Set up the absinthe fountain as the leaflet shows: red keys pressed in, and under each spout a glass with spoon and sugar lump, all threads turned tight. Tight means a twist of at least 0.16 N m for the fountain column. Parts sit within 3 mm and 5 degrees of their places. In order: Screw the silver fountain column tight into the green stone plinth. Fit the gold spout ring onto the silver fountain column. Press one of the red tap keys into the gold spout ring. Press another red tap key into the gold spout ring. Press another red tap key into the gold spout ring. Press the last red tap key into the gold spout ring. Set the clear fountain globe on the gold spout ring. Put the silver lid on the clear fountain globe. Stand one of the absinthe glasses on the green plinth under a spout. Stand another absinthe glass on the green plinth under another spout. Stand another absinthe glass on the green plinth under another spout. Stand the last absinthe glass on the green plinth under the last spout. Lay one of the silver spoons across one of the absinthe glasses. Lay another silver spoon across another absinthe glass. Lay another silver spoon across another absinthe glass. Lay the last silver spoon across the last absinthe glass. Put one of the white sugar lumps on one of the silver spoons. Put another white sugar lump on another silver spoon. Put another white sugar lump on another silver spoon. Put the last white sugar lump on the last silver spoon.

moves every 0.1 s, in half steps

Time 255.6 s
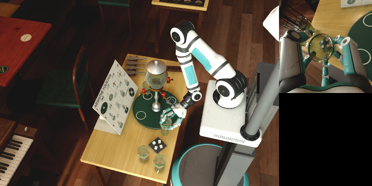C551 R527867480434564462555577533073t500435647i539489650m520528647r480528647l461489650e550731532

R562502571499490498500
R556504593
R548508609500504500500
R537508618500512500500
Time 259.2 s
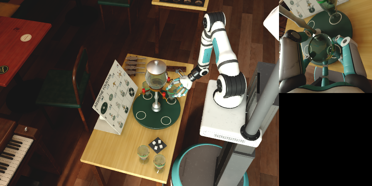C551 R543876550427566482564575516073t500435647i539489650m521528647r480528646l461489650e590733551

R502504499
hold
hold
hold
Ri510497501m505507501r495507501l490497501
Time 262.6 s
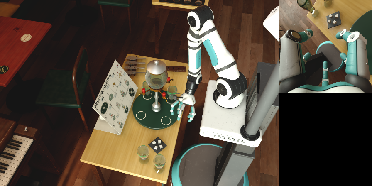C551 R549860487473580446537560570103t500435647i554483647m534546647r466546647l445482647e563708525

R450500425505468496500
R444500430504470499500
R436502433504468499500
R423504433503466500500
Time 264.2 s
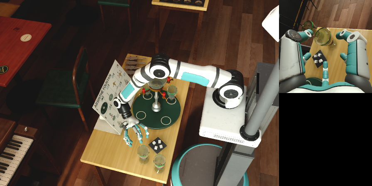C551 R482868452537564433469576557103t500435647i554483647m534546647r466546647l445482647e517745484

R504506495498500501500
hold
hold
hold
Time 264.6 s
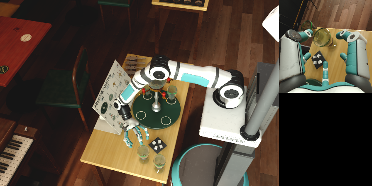C551 R482869452537564433469577556103t500435647i554483647m534546647r466546647l445482647e517746484

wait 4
R502496503
hold
R502498503
hold
hold
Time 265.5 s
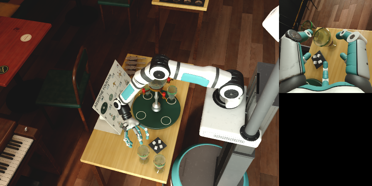C551 R482869452537564433469577556103t500435647i554483647m534546647r466546647l445482647e517746484

hold
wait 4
R510508490
R516520478
R518528471
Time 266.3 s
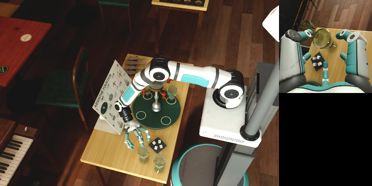C551 R484872449537564433469577556103t500435647i554483647m534546647r466546647l445482647e516747483

R518528468
R520528470
R518524474
R515520476
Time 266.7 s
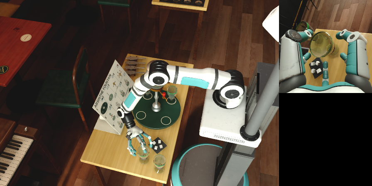C551 R487879442537564433469577556103t500435647i554483647m534546647r466546647l445482647e515750479

R513516480
R508510491
R504502499
hold
hold
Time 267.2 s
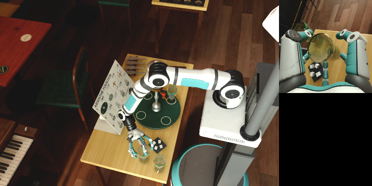C551 R488881440537564433469577556103t500435647i554483647m534546647r466546647l445482647e515751477

Ri492502501m495493500r505493500l509503500
Ri495501502r505493501l506502502
Ri495501502m495493500
Ri494502502m495493501r505493501l505502502
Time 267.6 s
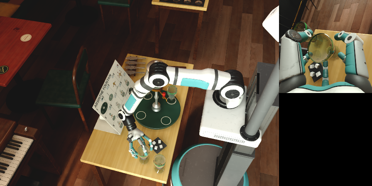C551 R488881440537564433469577556093t500435647i549484648m529540647r471540647l451484649e515751477

Ri493502501m495493501r505493500l507503501
Ri492503500m495493500r506492499l508503500
Ri491503500m494492499r506492499l509503500
Ri491503499m495493499r505493499l509503499
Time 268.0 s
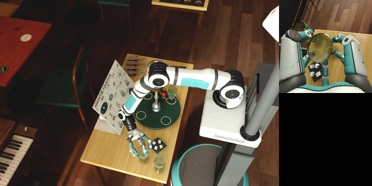C551 R488881440537564433469577556081t500435647i542486649m524533647r476532647l459487649e515751477

Ri492503499l509503499
Ri491503499l509503499
Rl510502498
hold
R503496500
R505478504500496500500
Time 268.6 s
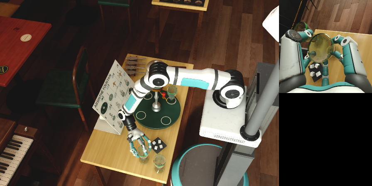C551 R488880440537564433469577556074t500435647i538488650m521529647r479528647l462489649e515751478

R510460510500492500500l509501498
R519454521500480500500
R529458531500470500500
R536464538500460500500
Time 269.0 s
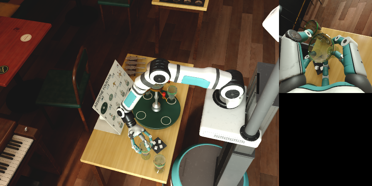C551 R492872444546564439461576551074t500435647i539489650m521529647r479528647l463489649e516744478

R540472542500454500500
R544480547500450500500
R546484550500446500500
R543490553499444498500
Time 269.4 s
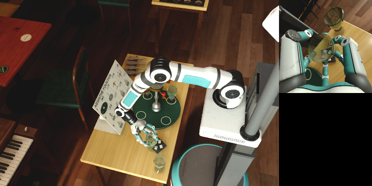C551 R501868453562565456447576537074t500435647i539489650m521529647r479528647l463489649e517741476

R539494554500442500500
R531496554502442499500
R523498553502442499500
R511502554500442500500
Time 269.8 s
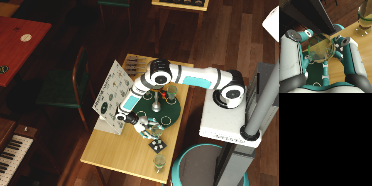C551 R509867467576564490436576508074t500435647i539489650m521529647r479528647l463489649e517741472

R500502556500442500500
R483504556500444500500
R467506556500444500500
R454506558502442499500
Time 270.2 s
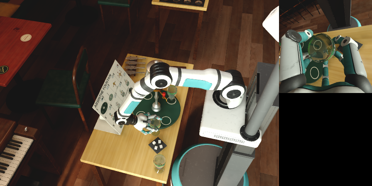C551 R505868480573565522439576480074t500435647i539489650m521529647r479528647l463489649e516743468

R445506560503442500500
R435508563501442502500
R429512565500444500500
R430514566500446500500
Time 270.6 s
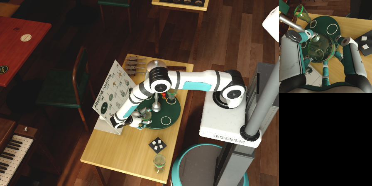C551 R490870495558564551452577457074t500435647i539489650m521529647r479528647l463489649e515748466

R440516569501452502500
R468516573500464503500
R496514574498476501500
R513510563500488500500
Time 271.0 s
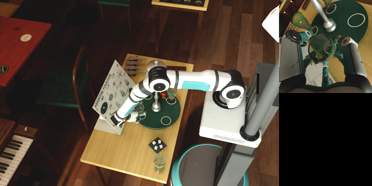C551 R482874511542564564466576445074t500435647i539489650m521529647r479528647l463489649e515750470

R519508544501494502500
R513504520
R505498506
R501496502
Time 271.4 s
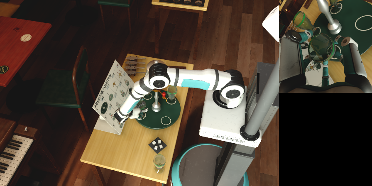C551 R484875517539564566467576445074t500435647i539489650m521529647r479528647l463489649e515749473

hold
hold
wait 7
R502504499
R502510496
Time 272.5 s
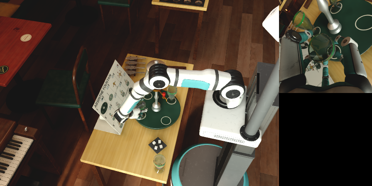C551 R484876516540564566467577445074t500435647i539489650m521529647r479528647l463489649e515749473

hold
hold
R503500500
hold
Ri509497501m504506500r496506500l491497501
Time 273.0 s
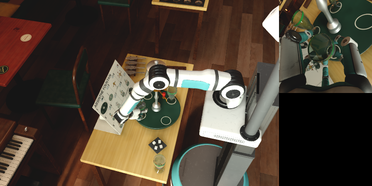C551 R484877516539564566467577445074t500435647i539489650m521528647r479528647l462488650e514751473

Ri511497501m505507501r495507501l490497501
Ri512497501l489497501
Ri508498499m505507500r495508500l492498499
Ri505498498m505507500r495507500l495498498
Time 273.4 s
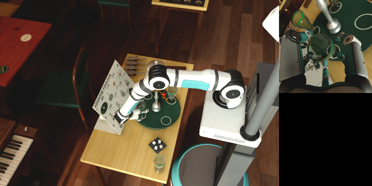C551 R484877516539564566467577445087t500435647i550485650m526536648r474536647l452485650e514751473

Ri504497498m505506500r495507500l495498498
Ri504497498m505507500r495507500l496498498
Ri503498498m505507499r495507499l496498498
Ri502499498
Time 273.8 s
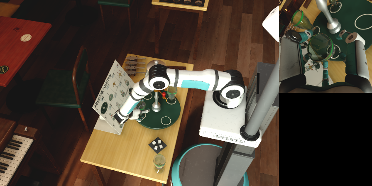C551 R484877516539564566467577445100t500435647i554483648m532544647r468544647l447483648e514751473

Rl498499499
Rr499501500
hold
hold
R492490483
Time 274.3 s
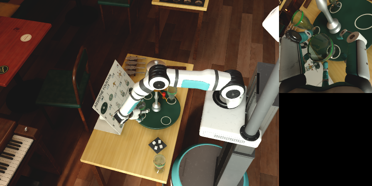C551 R484877516540564566467577445103t500435647i555482647m534546647r466546647l446482647e514751473

R484480462
R480472447500498500500
R482468438499496498500
R492466428499494498500
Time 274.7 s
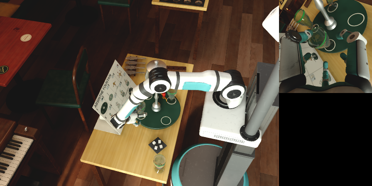C551 R479871503538564566468577444103t500435647i555482647m534546647r466546647l446482647e515748466

R505468421500490500500
R521468409499486498500
R532466400499484498500
R540466394499482498500
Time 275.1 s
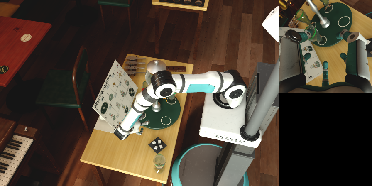C551 R484864482531564570476577441103t500435647i555482647m534546647r466546647l446482647e518740452

R544466390498480497500
R547466388498480497500
R549466389498480497500
R549468389498478497500
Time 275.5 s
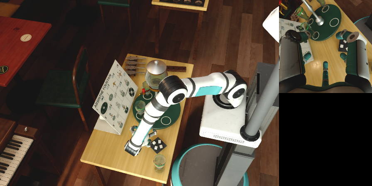C551 R494857457520565573487576436103t500435647i555482647m534546647r466546647l446482647e527730436

R550472388499478498500
R552476387499478498500
R553482389499476498500
R553494389498474501500
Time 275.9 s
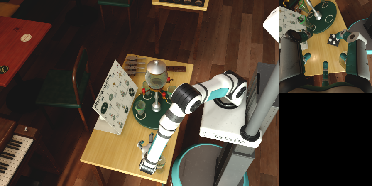C551 R504853432507565576500576435103t500435647i555482647m534546647r466546647l446482647e539725420

R555508387498472501500
R553526391500472503500
R548540402500472503500
R540550427500476503500
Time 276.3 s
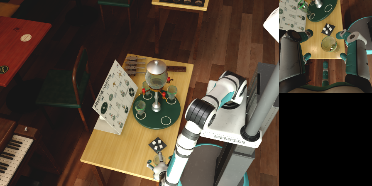C551 R515859408489565576512576437103t500435647i555482647m534546647r466546647l446482647e552730404

R527554454499482506500
R513548487500488503500
R503536513498494501500
R498520517
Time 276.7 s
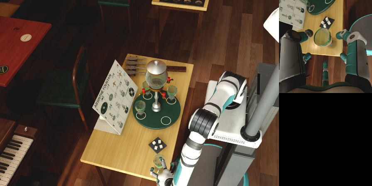C551 R517868406482564575515577438103t500435647i555482647m534546647r466546647l446482647e555738399

hold
R501498502
hold
hold
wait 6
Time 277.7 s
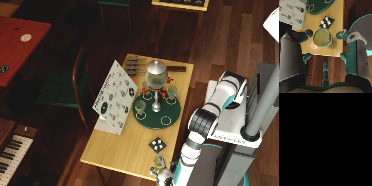C551 R517869406482565574515576437103t500435647i555482647m534546647r466546647l446482647e554738399

R498510514
R495520526
R494526535
R495530536
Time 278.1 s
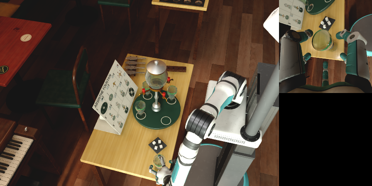C551 R515874412482564574515576437103t500435647i555482647m534546647r466546647l446482647e552740400

R494530535
R494524532
R496520528
R497516522
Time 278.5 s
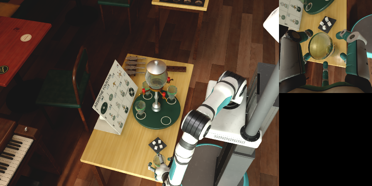C551 R514880418482564574515576437103t500435647i555482647m534546647r466546647l446482647e549744401

R498508514
hold
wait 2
Ri491503501m495493501r505493501l508503501
Ri495502502l505502502
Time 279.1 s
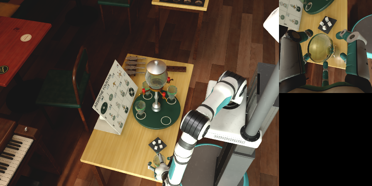C551 R514881419482565574515576437102t500435647i554483647m533546647r467545647l447483647e548745401

Ri495502502m495493501r505493501l505502502
Ri494502501m495493500r505493500l506502501
Ri492502501m495493500r505492500l508502501
Ri492502500m494493499r505492499l508502500
